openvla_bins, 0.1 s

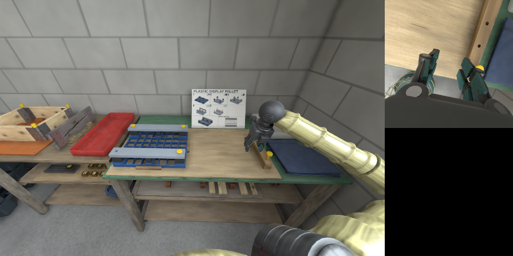R 307 91 697, 4 66 75, 100 0 -5, 52. Base. Head -31 35. Camera 628, 0 -82 -57

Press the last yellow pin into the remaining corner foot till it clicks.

145 128 127 117 127 130 119 128 128 128 128 128
